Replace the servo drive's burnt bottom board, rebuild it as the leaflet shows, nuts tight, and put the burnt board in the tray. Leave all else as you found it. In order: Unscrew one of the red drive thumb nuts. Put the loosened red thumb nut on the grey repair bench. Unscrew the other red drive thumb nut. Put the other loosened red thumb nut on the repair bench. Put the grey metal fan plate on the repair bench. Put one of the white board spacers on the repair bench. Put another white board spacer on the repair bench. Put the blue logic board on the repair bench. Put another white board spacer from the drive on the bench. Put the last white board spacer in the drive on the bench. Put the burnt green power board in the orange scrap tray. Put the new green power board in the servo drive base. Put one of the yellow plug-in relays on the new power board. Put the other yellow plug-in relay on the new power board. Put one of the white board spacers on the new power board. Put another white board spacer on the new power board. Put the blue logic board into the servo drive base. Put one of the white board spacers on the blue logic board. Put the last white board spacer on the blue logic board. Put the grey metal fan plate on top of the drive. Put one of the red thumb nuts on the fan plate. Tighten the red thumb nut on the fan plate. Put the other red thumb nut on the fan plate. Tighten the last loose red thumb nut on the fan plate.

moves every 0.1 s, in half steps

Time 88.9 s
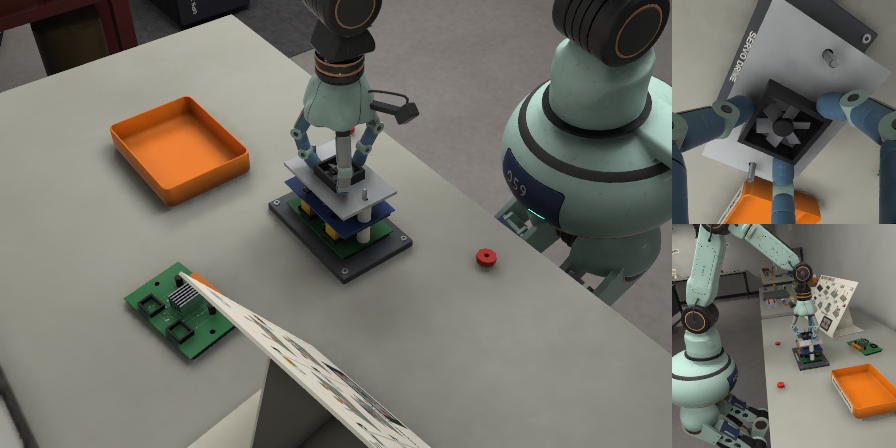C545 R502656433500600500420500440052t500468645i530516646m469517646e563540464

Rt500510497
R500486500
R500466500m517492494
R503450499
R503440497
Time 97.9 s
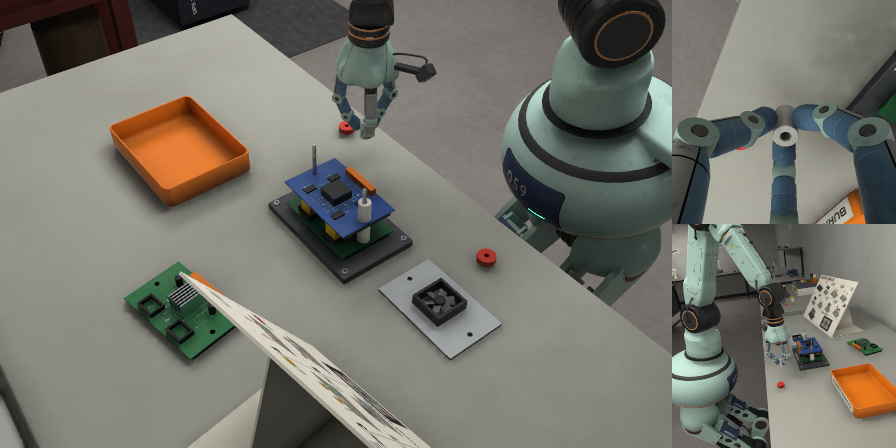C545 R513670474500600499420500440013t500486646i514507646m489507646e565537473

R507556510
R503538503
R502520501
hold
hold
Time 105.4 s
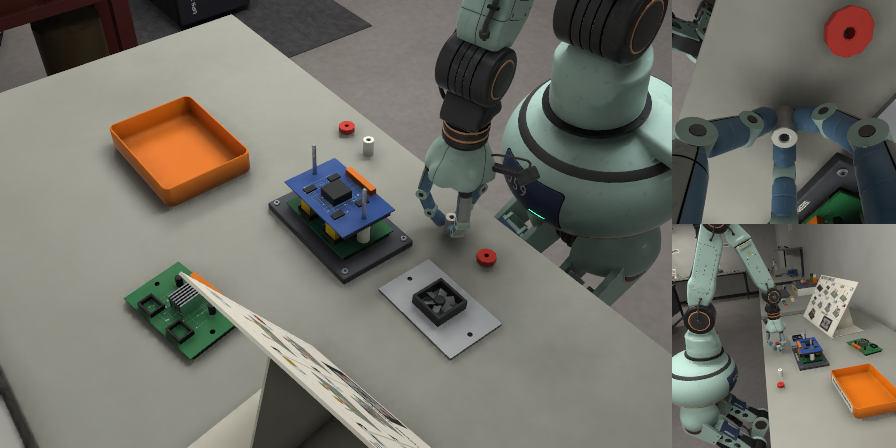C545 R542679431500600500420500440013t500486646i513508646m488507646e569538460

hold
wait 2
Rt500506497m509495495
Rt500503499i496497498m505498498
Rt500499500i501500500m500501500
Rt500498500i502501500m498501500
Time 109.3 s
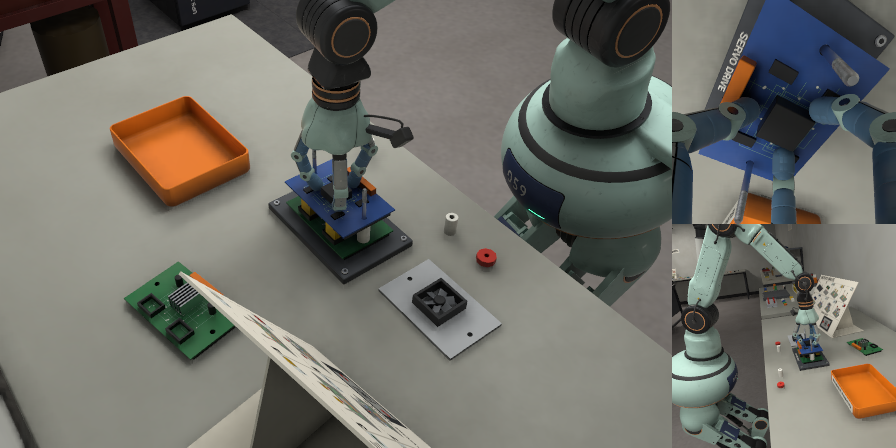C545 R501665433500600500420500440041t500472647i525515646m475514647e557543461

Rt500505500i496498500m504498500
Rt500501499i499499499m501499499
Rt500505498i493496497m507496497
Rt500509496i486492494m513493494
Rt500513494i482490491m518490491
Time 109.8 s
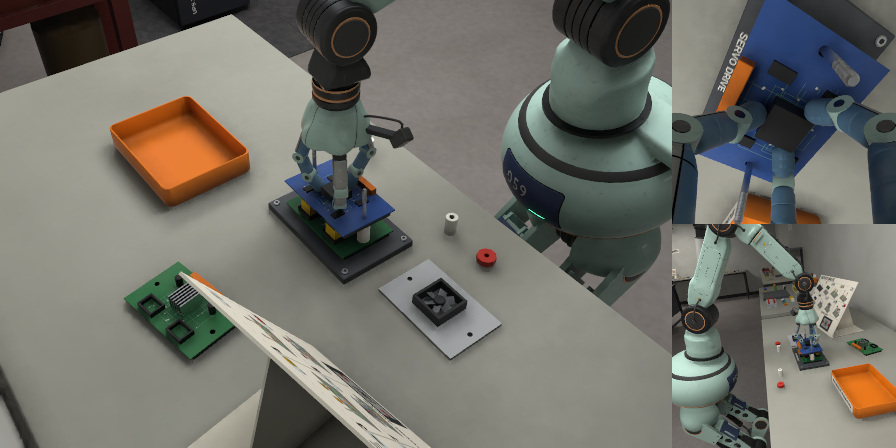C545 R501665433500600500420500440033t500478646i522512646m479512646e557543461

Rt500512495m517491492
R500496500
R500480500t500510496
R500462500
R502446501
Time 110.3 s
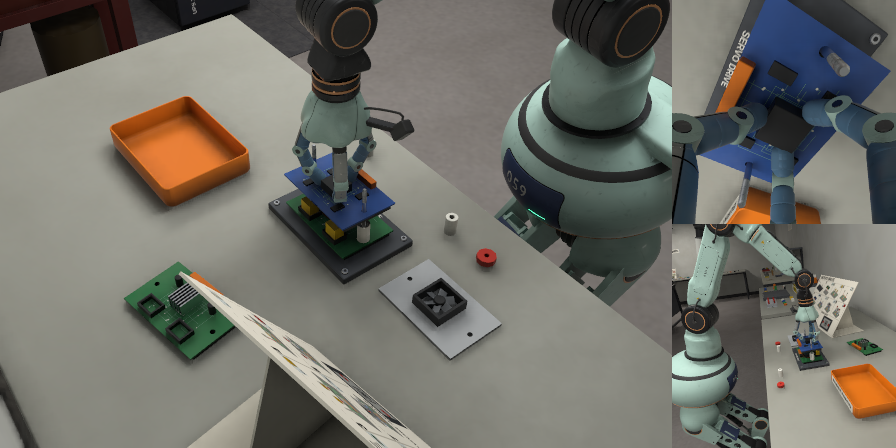C545 R501661433500600500420500440031t500478645i522511646m479511645e560541463

R502440501
R500440500
R499446502
R493456519
R483466541
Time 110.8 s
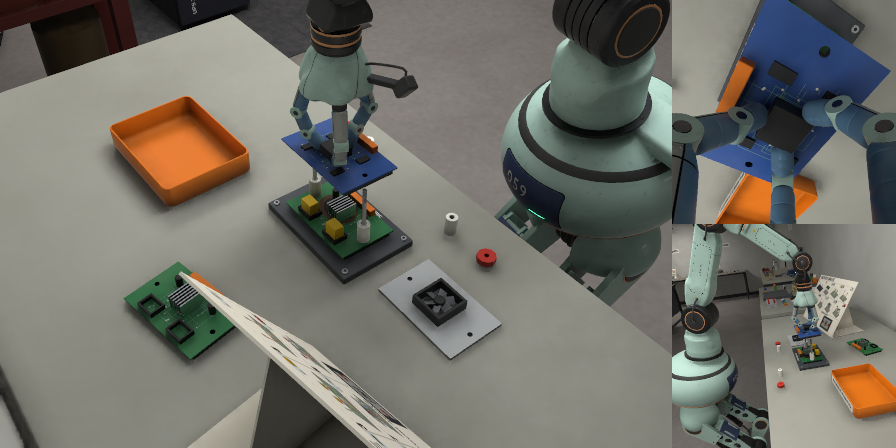C545 R500646434500600500420500440031t500478645i522511646m479511645e567538467

R472476566i483493493m517493493
R465486585
R461498594
R460508596
R462524593
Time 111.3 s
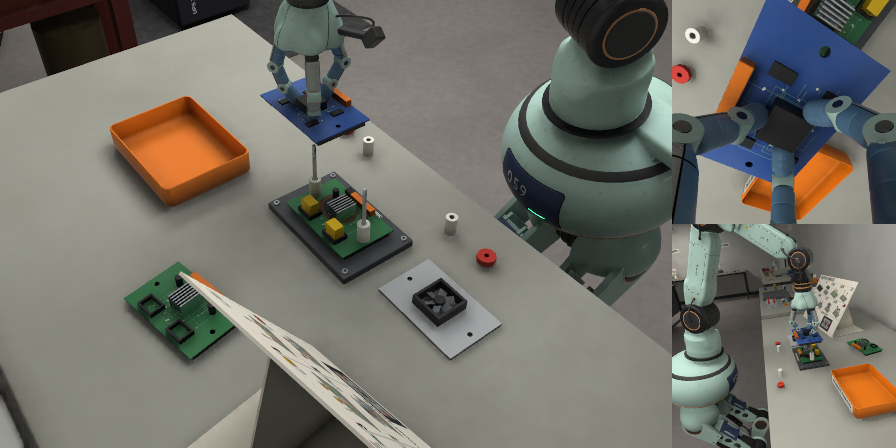C545 R491643456500600499420500440031t500479645i522512646m479511646e565538471

R464538589
R466554579
R471570568
R478586554
R485594537
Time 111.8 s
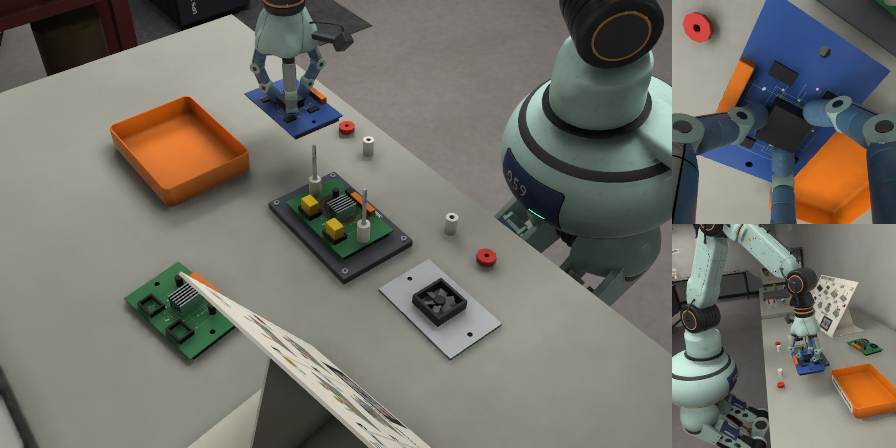C545 R482660477501600499420500440031t500479645i522512646m479511646e551544475

R492590518
R497578507
R500556500
R500534500
R500516500
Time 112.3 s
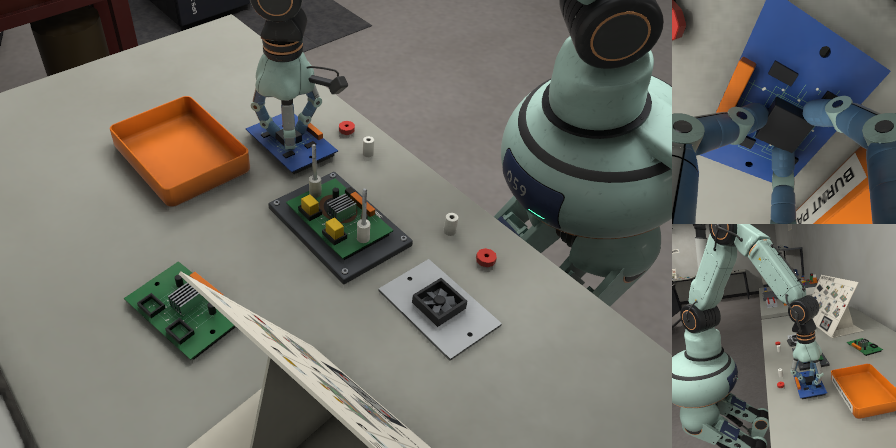C545 R481678479500600500420500440031t500479645i522512646m479511646e540551475

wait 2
Rt500508497i486494494m514494494
Rt500503499i494498498m506498498
Rt500499500i501500500m499500500
Rt500497500i503501500m497501500
Ri502501500m498501500
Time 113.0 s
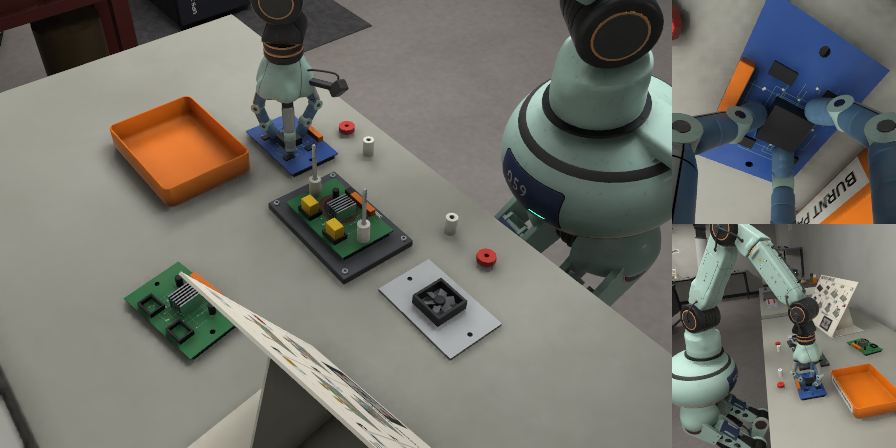C545 R481678479500600500420500440035t500477645i524513646m477512646e540551475

hold
R500498500t500499500
R500484500t500498500m499501500
R501464498500498500500t500497501i500501500
R507444485500494500500t500497501m499501500
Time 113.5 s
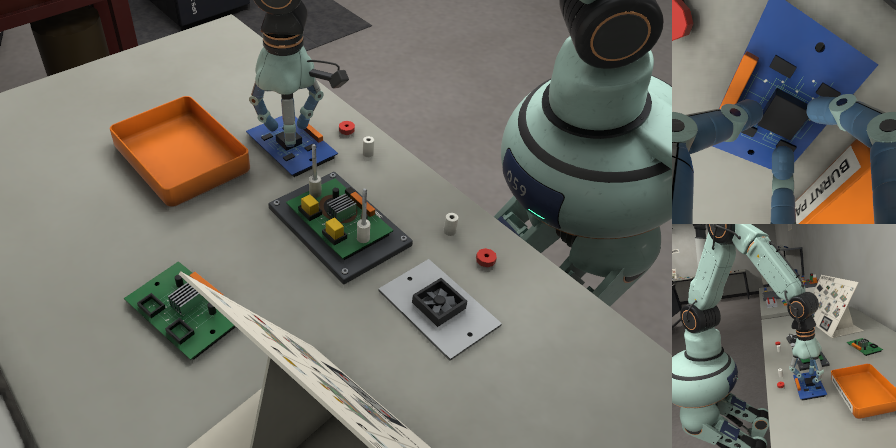C545 R481673479500600500420500439039t500473646i524514646m476513646e542549475

R512432470500490500500
R516430450500484500500
R520432437500480500500t500499500
R524436428500478500500m500501500
R526442424500476500500
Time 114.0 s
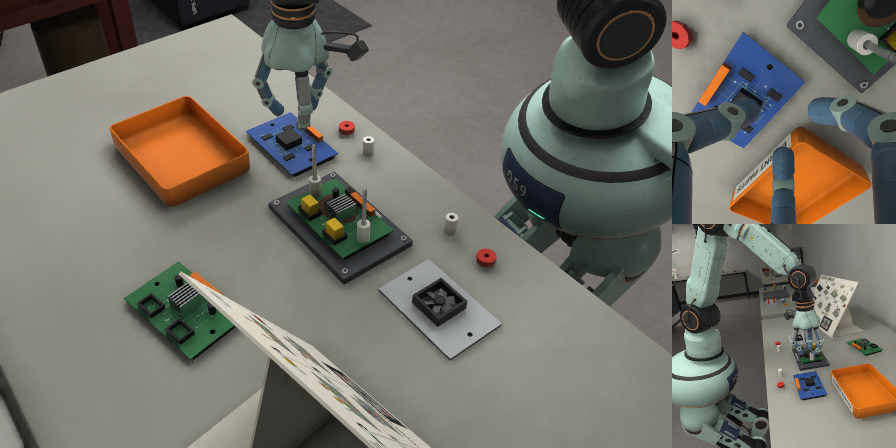C545 R487654463499600500432500427041t500472646i524514646m475514646e556541471

R528452420499476497500
R526464419499480497500
R521484435498484499500
R515506452498490499500
R509532471498494499500
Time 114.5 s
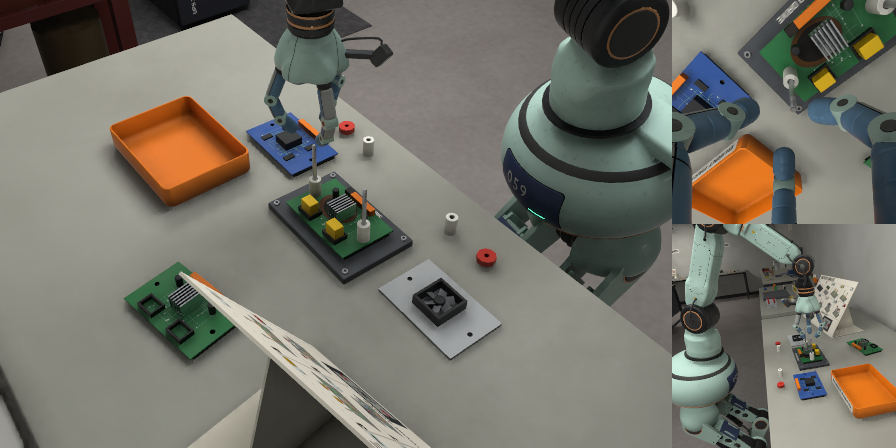C545 R493649446500600500444500417041t500472646i524514646m475514646e563539468

R503552488
R500564496500498500500
R500568500
R500568500
R500564500
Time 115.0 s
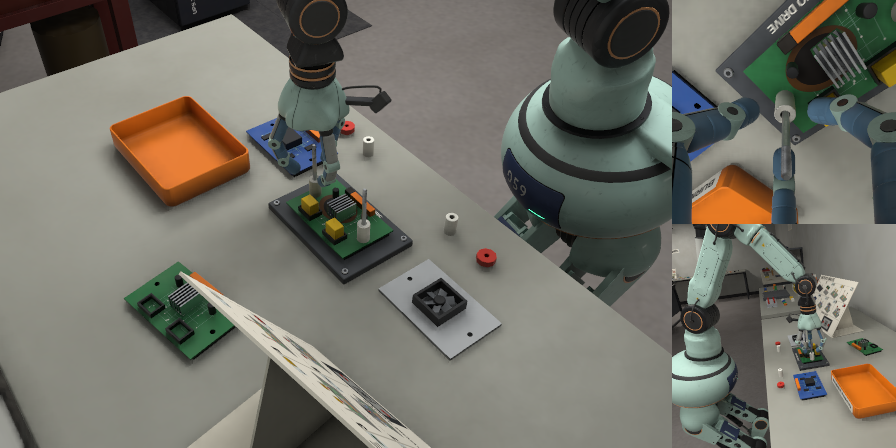C545 R493667445500600500445500416041t500471646i524514646m475514646e554544465

R500546500
R500528500
R500514500
hold
hold
Rt500504500i497498500m503498500
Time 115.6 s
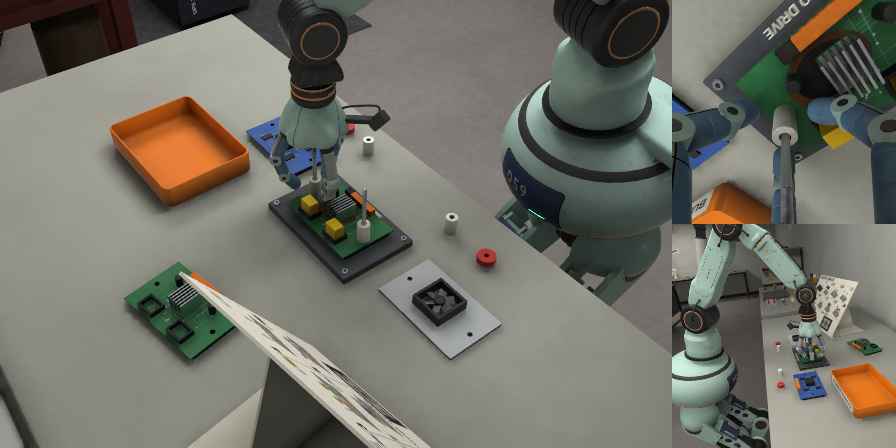C545 R493673445500600500445500416041t500472646i524514646m475514646e550546463

Ri496498500
Rt500504500m503498500
Rt500504500i496498500m503498500
Rt500504500i496498500m503498500
Rt500504500m503498500
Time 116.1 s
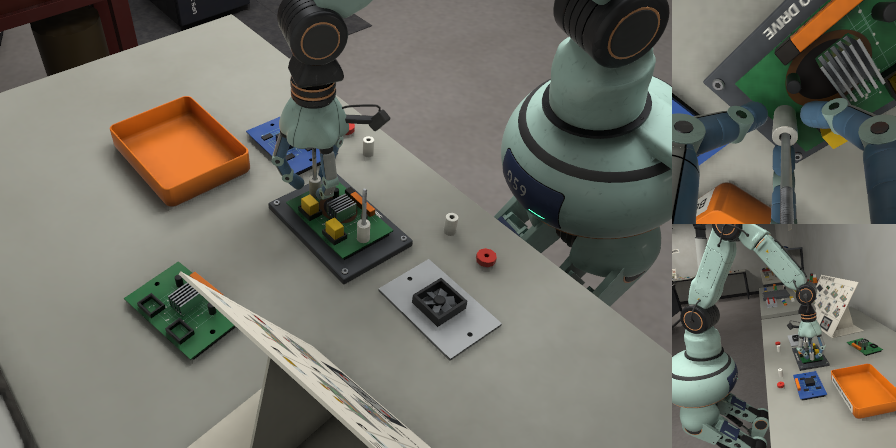C545 R493673445500600500445500416029t500478646i519511646m480511646e550546463

Rt500504500i496498500m504498500
Rt500504500i496498500
Rt500504500i496498500m504498500
Rt500504500i496498500m504498500
Rt500504500i496498500
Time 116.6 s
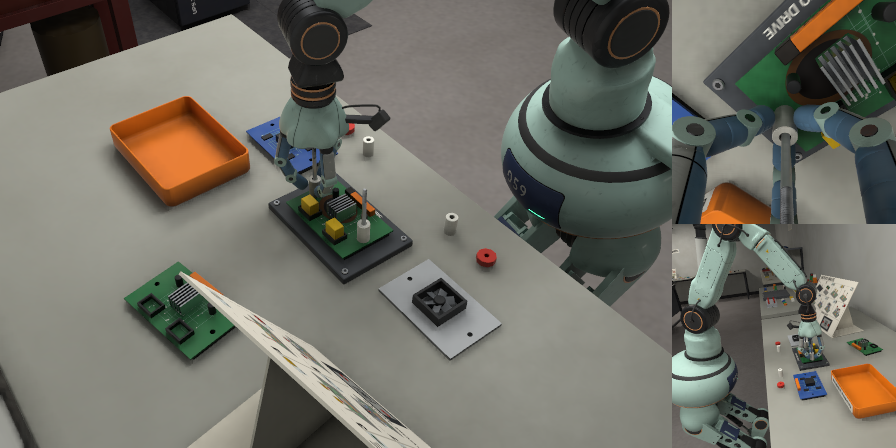C545 R493673445500600500445500416017t500484646i514509647m485509646e550546463

Rt500504500i496497500m504498500
Rt500502500i501500500m504498500
Rt500501500i499499499m500499500
Rt500503498i494496497m504498498
Rt500506497i490494495m507496496
R500498500
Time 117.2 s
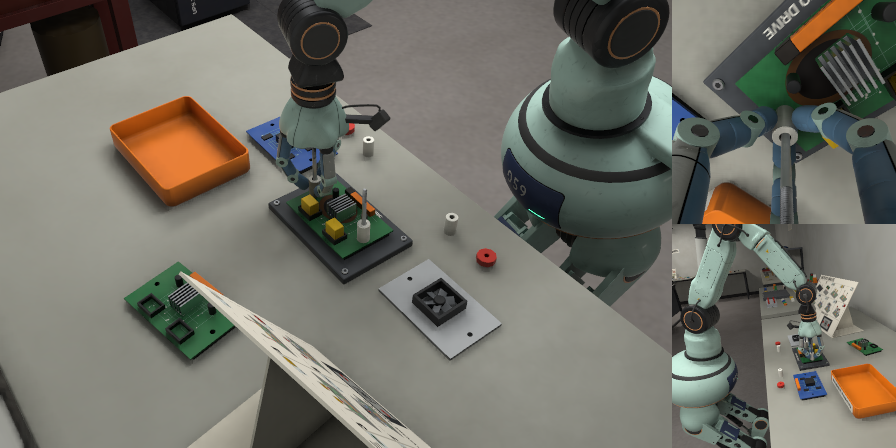C545 R493673445500600500445500416014t500486646i513508647m487508646e550546463

R500482500
R499462502
R501446503
R500438500t500506497m507496496
R500434500i490494495m508495495
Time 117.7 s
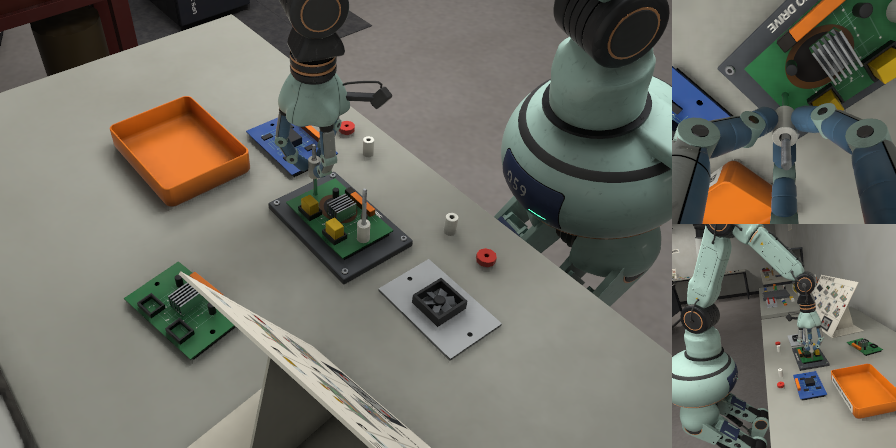C545 R493662445499600500445500416013t500486646i513508646m487508646e556542465

R500434500i492495496m506496496
R502440501i491495496m507496497
R502450501t500505498i492496496m506496497
R514472508501504498500
R530496516501506498500
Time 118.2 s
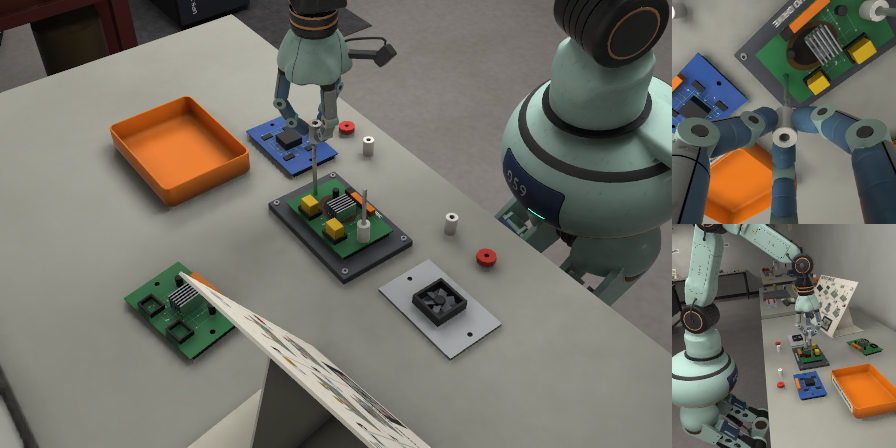C545 R494648446500600500444500417014t500486646i512508646m487508646e564538468

R551518523500512500500
R567538531500520500500
R576552537500526500500
R576558537500528500500
R568568533500528500500t500507497i491494496m509496496
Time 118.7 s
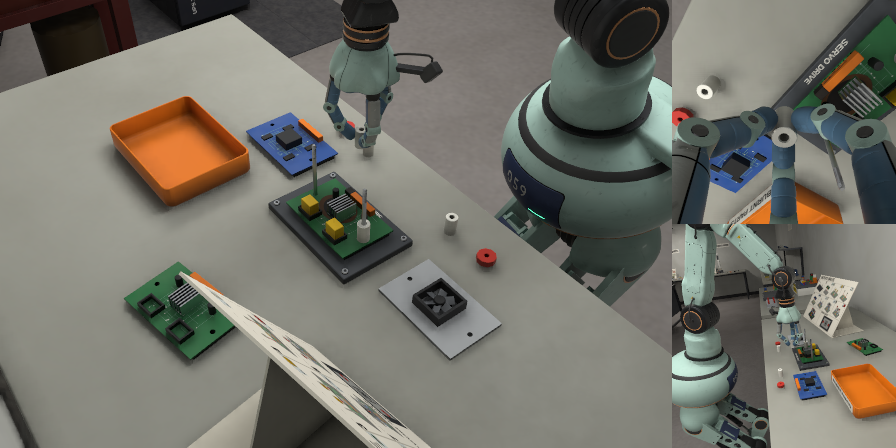C545 R512658454499600500429500429014t500486646i512508646m487507646e573535471

R559576529500526500500t500508496i490493495m510495495
R540574518499518497500i490493494
R520566509501510498500i489493494
R507552503500504500500
R502532501
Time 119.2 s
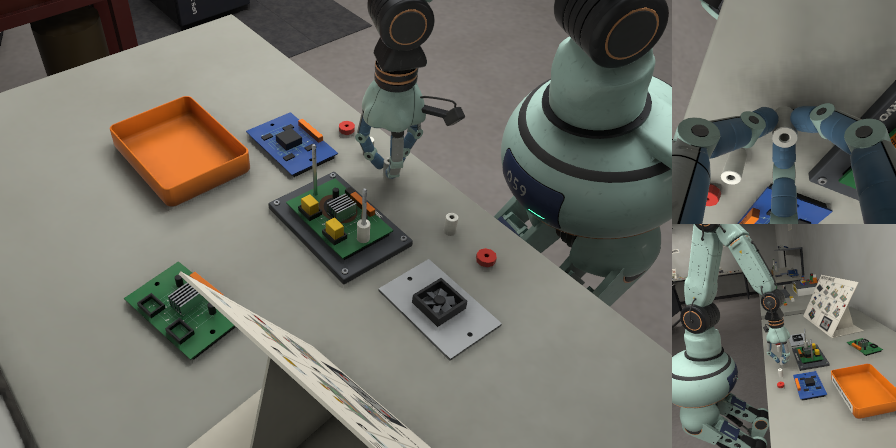C545 R521677459500600500420500440013t500486646i512507647m487508646e563539469

R500514500t500506497i491495495m508495496
R500504500t500505498i493496496m506496497
Rt500506497i492495495m508496496
Rt500507497i491494495m509495495
R500500500t500508497i489494495m510494495
hold
Rt500508496
hold
R500500500
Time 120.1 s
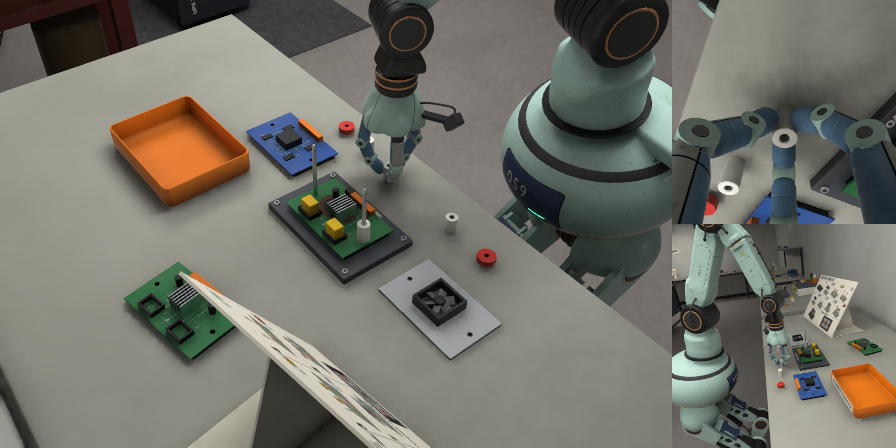C545 R522678459500600500420500440013t500487646i512508647m487507646e562539468

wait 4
Rt500504498i495496497m505497497
Rt500501500i499500500m501500500
Rt500498500i502501500m498501500
Rt500496500i504502500m496502500
Rt500492500i508504500m493504500
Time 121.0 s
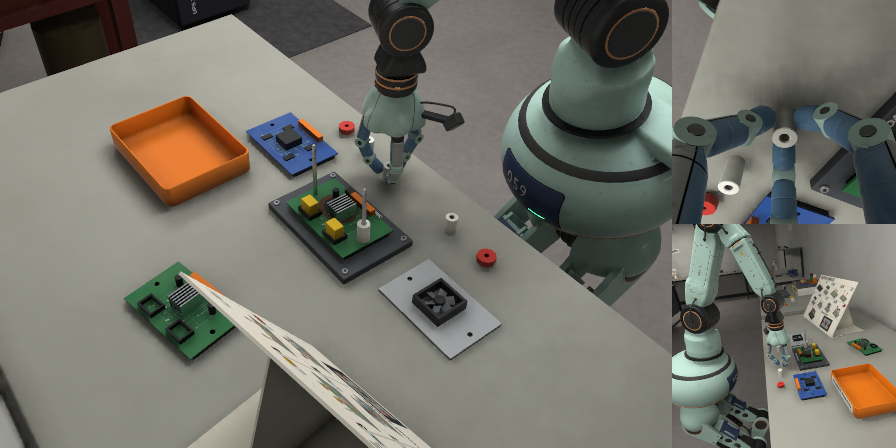C545 R522678459500600500420500440019t500483646i515509647m484509646e562539468

Rt500492500i507504500m493504500
Rm496502500
Ri502501500
R500490500
R500472500
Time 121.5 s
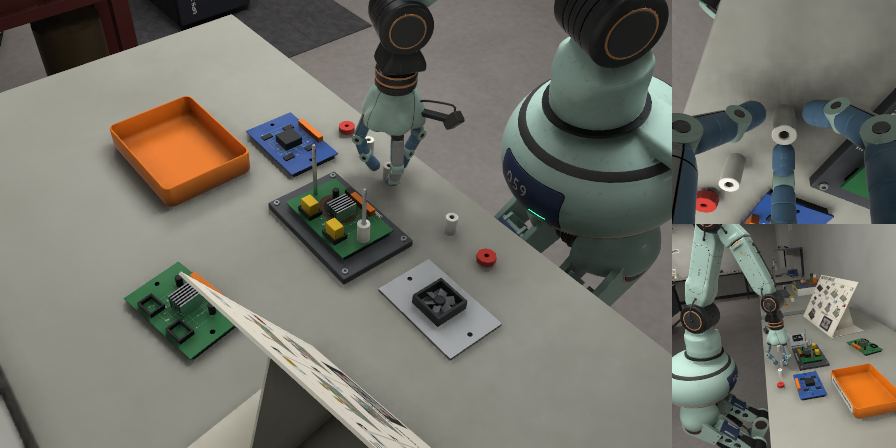C545 R521677459500600500420500440032t500476646i521512647m479512646e563539469

R499452493500502500500
R495434482500506500500
R490428465500512500500
R484430444500518500500
R478436428501522498500
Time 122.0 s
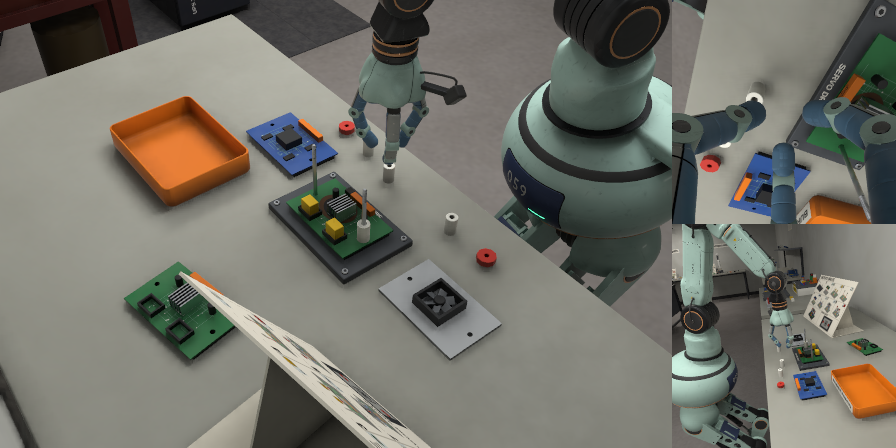C545 R519659449499600500414499449032t500476646i521512647m479512646e576534471

R474444418501524498500
R472456412498524499500
R472466408498524499500
R475478416498520499500
R478496433497514501500
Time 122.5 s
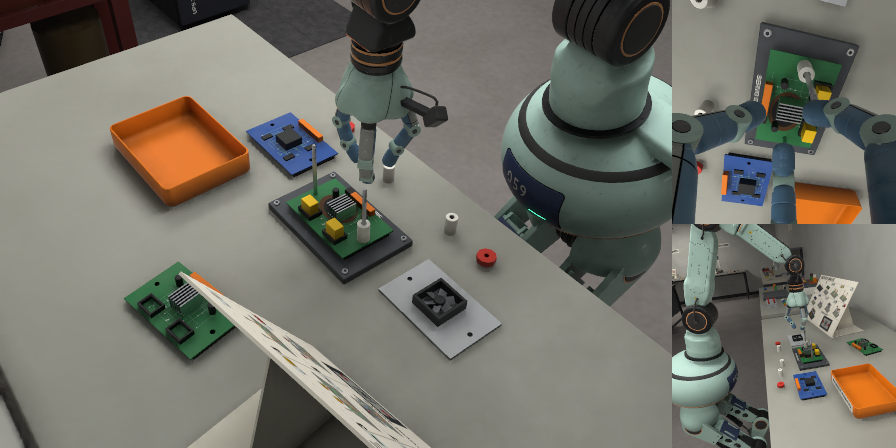C545 R512649426500600501405500468032t500476646i521512647m479512646e571536467

R485516456497508501500
R493534477498504499500
R497550492
R498564499
R499570502
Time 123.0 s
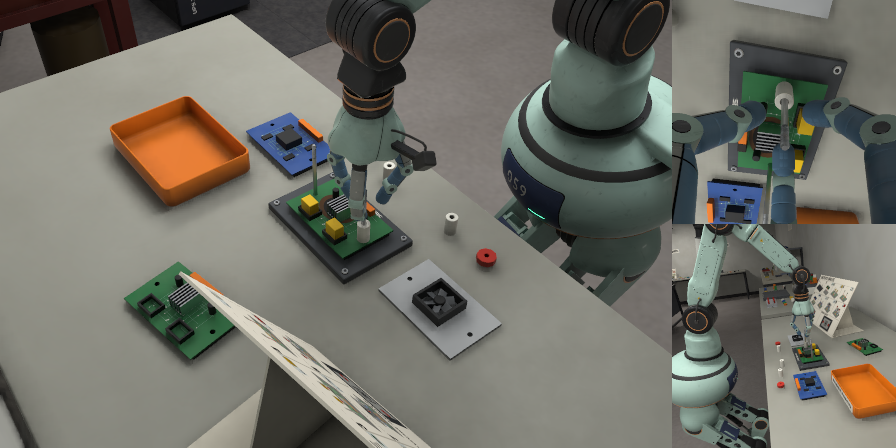C545 R510662422500600500404500471032t500476646i521512647m479512646e563540460

R500568500499500502500
R502556501
R500538500
R500520500
hold
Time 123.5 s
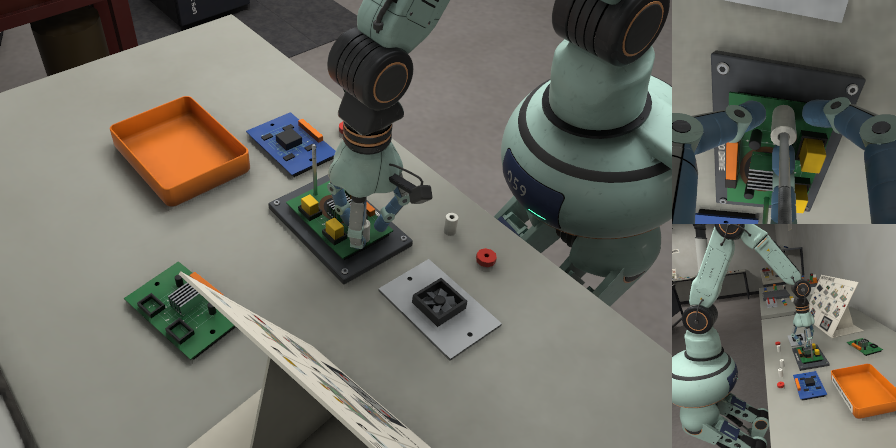C545 R510673422500600500404500471032t500476646i521512647m479512646e557545456

hold
hold
Rt500504501i495497500m504498501
hold
Rt500505500i495497500m504498500
Rt500506500i495497500m505497500
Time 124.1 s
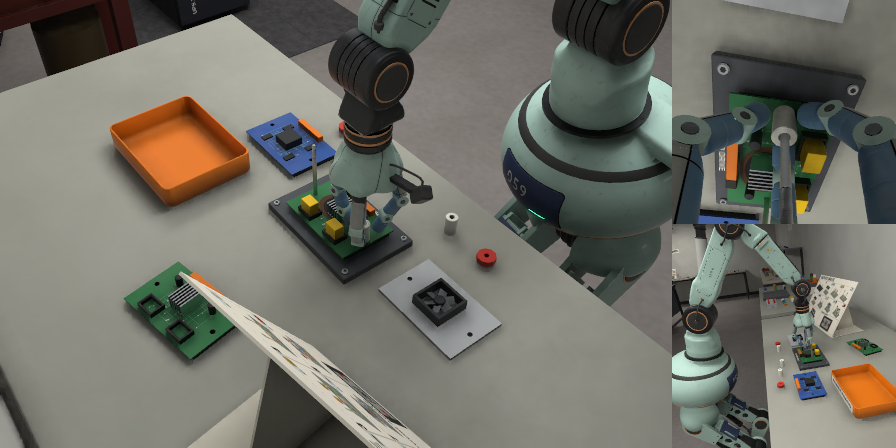C545 R510673422500600500404500471024t500480647i517510647m482510647e557545456

Rt500506500i495497500m505497500
Rt500505500i495497500m505497500
Rt500506500i495497500m505497500
Rt500503498i497498498m503498498
Rt500506497i492496495m507496496
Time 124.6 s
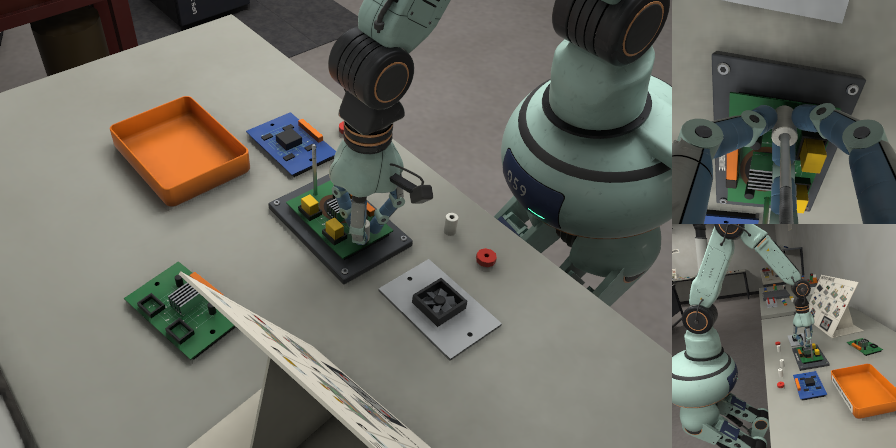C545 R510673422500600500404500471014t500486648i513508648m486508648e557545456

Rt500509495i488493492m511494493
R500490500m512493493
R500470500
R499452502m511494494
R500440500t500508496i491494495m509495495
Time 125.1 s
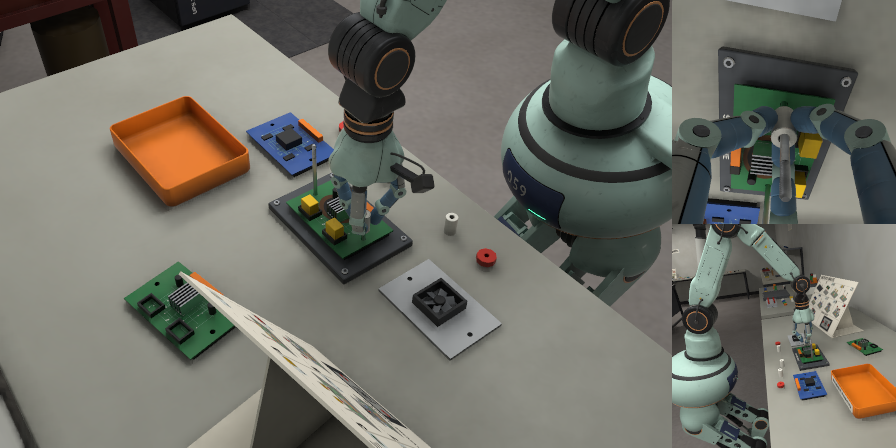C545 R510667422500600500404500471013t500486647i512507647m487507646e560542458

R500434500t500506497i492495496m508496496
R500434500t500507497
R502438501t500508496i490494495m509495495
R502444501m510495495
R506462507i491494495m509495495
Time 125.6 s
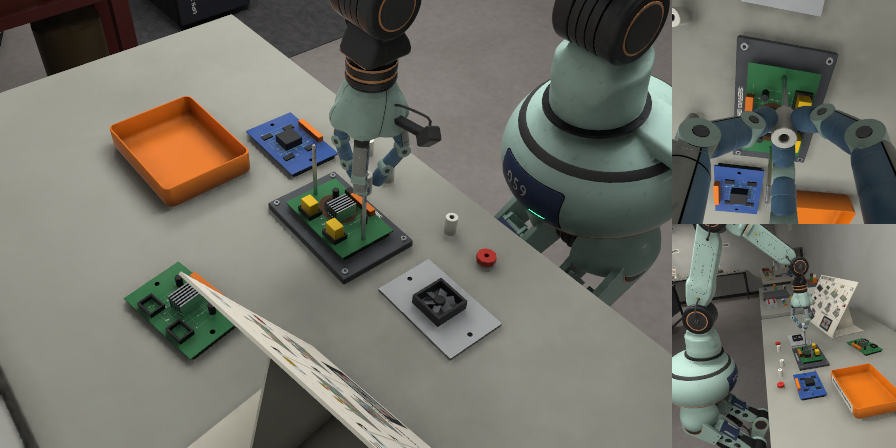C545 R510650422499600500404499471013t500486647i512507647m487507646e569537464

R516486518501496498500t500506497i492495496m508496496
R533510535500490500500
R547530550500482500500
R557546559500476500500
R558556562501474498500
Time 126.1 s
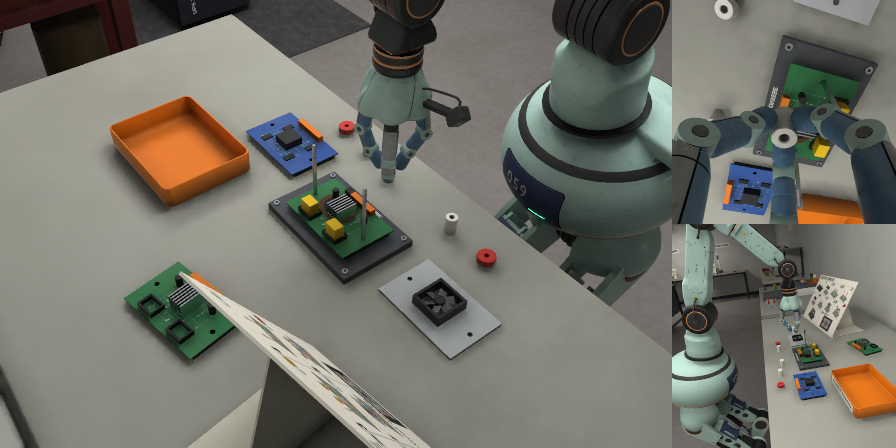C545 R520654432500600499409499459013t500486646i512507647m487507646e576535469

R555566558503472499500t500508496i490493494m509495495
R547574550502474501500t500509496i489493494m511494495
R535576538500480500500m511494494
R520570523500486500500i489493494
R509558509
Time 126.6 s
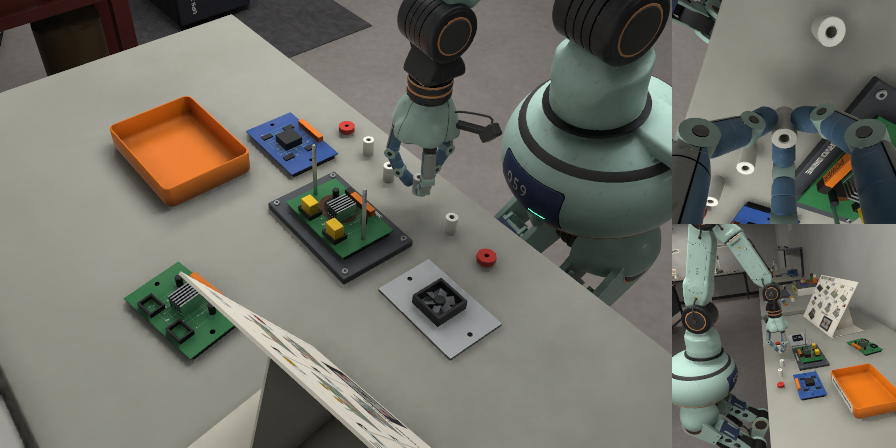C545 R531673444500600500419500441013t500486646i512507647m487507646e571536467

R504540502
R500520500
R500508500t500506497i492495496m507496496
R500502500
Rt500507497i491494495m508495496
Rt500508496i490493494m510495495
Rt500504499i495496498m505497498
Rt500499500i500500501m500500501
Rt500498500i502501500m498501500
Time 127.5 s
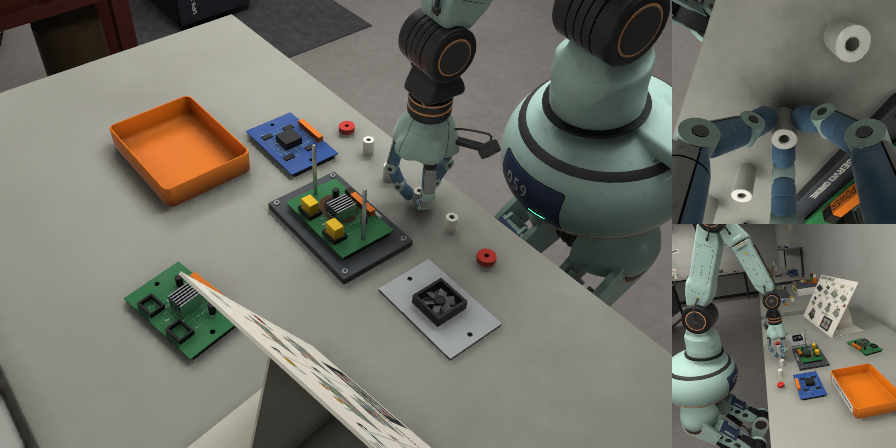C545 R532679445500600500420500441014t500486647i513507647m487508647e566538465

Rt500496500i504502500m496502500
Rt500489500i509506499m491505499
Rt500489500i510506500m490506500
Ri507504500m493504500
Rt500497500m497502500
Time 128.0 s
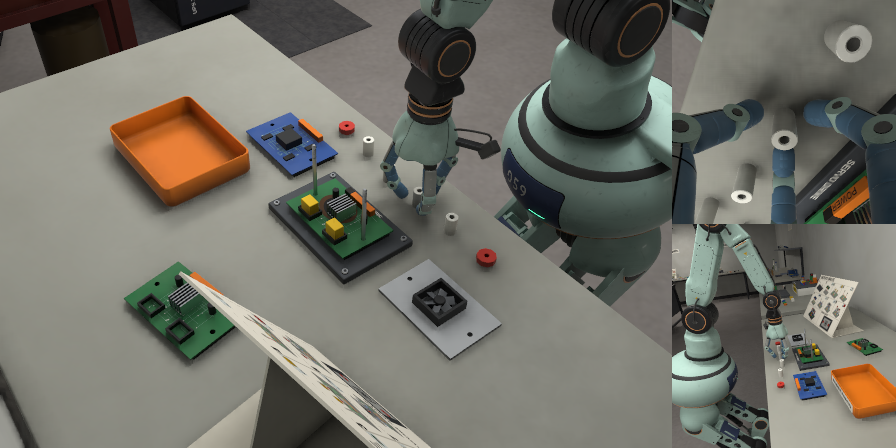C545 R532679445500600500419500441037t500474647i522513647m477513646e566538464

hold
hold
R500488500
R500468500
R494448499
R481436493
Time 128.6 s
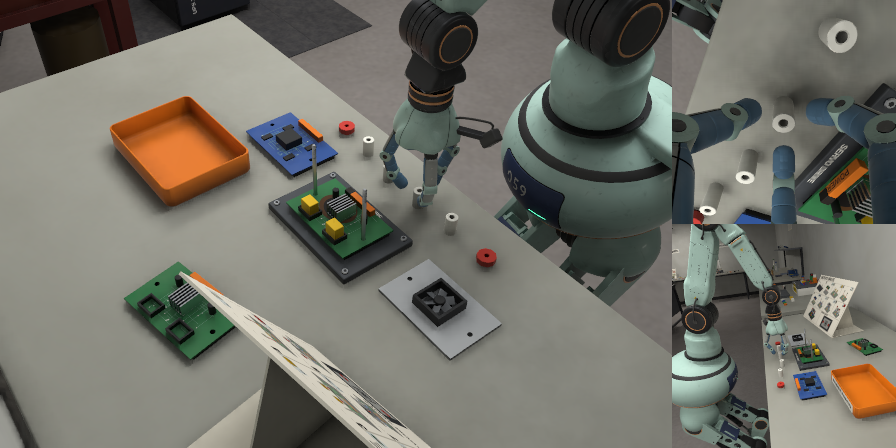C545 R531672445500600500419499441038t500473647i523513647m477513646e572536468

R462432487
R439432479
R422436473
R415444470
R417456471
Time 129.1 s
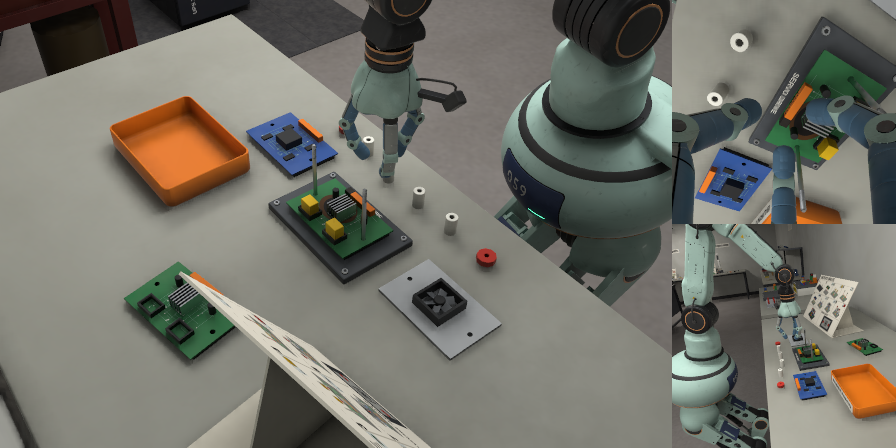C545 R514655438500600500419500441038t500473647i523513647m477513646e573535469

R430472475
R451494482
R474518490
R490540498
R498560499
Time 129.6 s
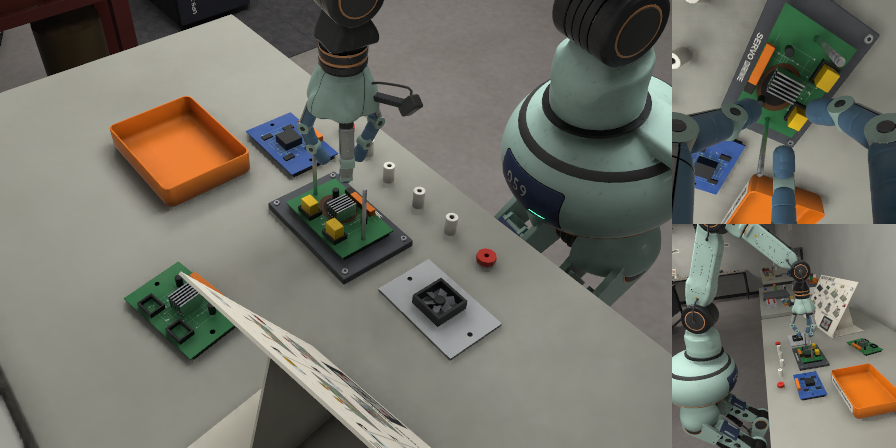C545 R503655434500600500419500441038t500473647i523513647m477513646e564539465

R500570500
R498572499
R500560500
R500540500
R502522501
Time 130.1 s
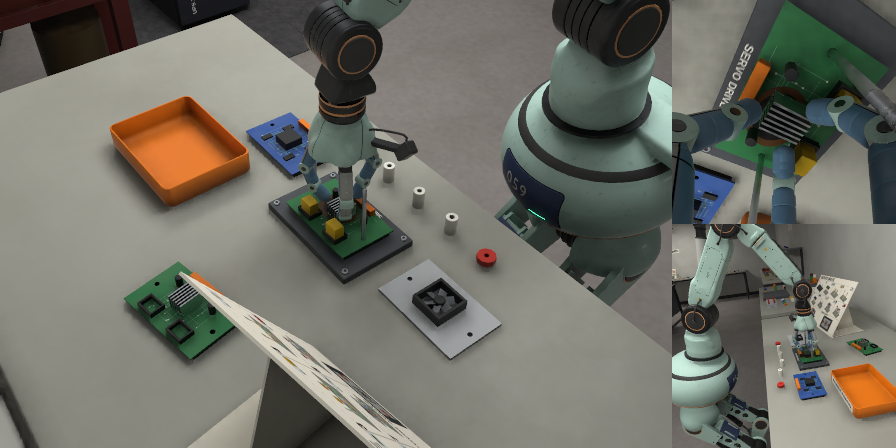C545 R503672434500600500419500441038t500473647i523513647m477513646e555544460

hold
R500504500
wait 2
Rt500504501i495497500m504498501
hold
Rt500504500m504498500
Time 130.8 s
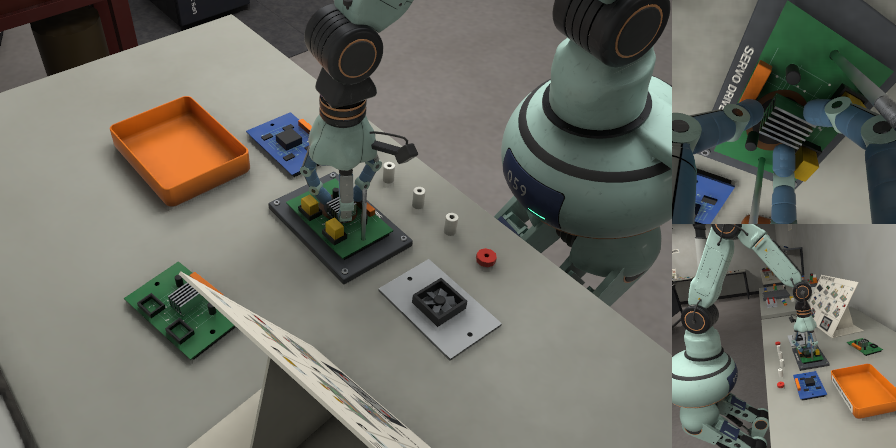C545 R503672434500600500419500441034t500475647i521512647m479512647e554545460

Rt500503499i496497498m504498498
Rt500507496i489494494m510494494
Rm509495495
R500488500t500507497i489495495m509495496
R500470500t500507497i488495494m510495495
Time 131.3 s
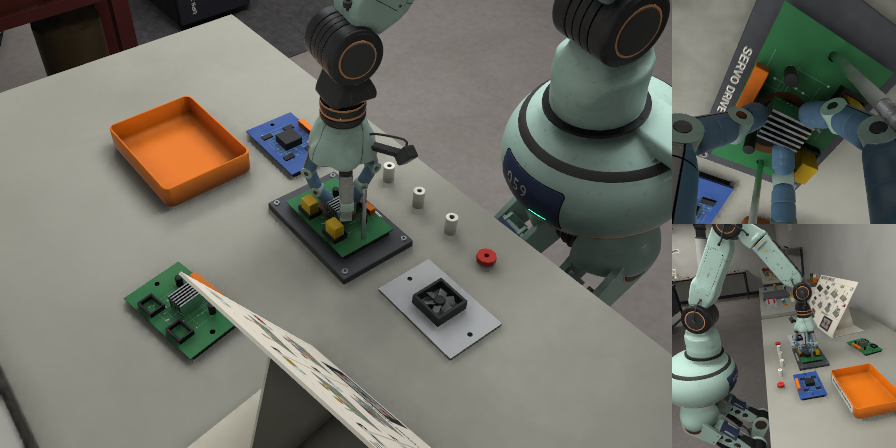C545 R503672434500600500419500441027t500478645i519510646m481510645e555544460

R502452501t500508497i488494494m511495495
R500440500
R500436500t500509496i486493493m513493493
R500434500t500510495i484492492m515492492
R500436500t500511495m516492492
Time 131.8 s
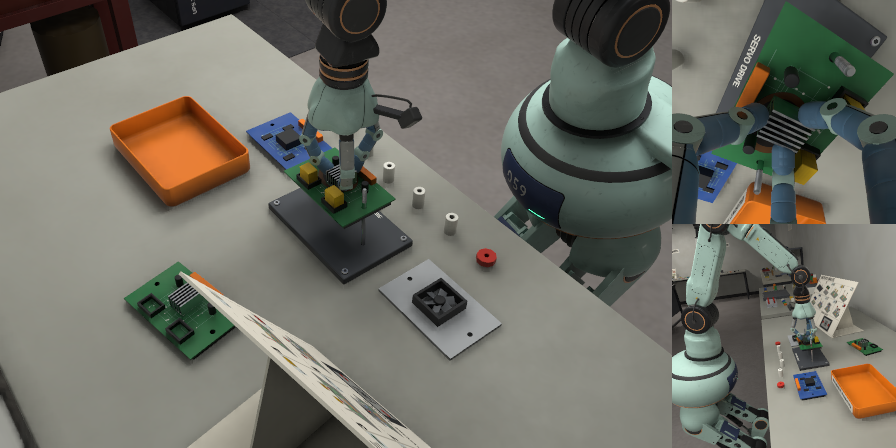C545 R503657434500600500419500441026t500479645i518510646m482510645e564539465

R500436500
R497444503i483491491
R490458507
R475470517
R450480532
